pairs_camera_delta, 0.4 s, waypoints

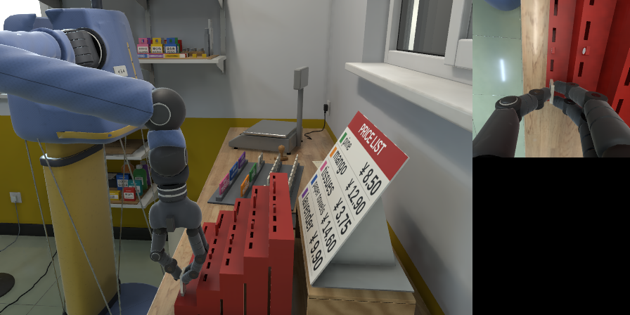R -120 251 868, 6 95 29, 99 -4 -10, 0, tips 0 -10 176, 15 12 177, -15 12 177. Base. Camera 586, -1 -95 -30

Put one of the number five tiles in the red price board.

position x=+0 y=+9 z=+3 thumb thumb_x=+0 thumb_y=+23 thumb_z=-12 index index_x=+0 index_y=-18 index_z=-8 middle middle_x=+0 middle_y=-20 middle_z=-10 | base forward=+0 left=+0 turn_left=+0.0
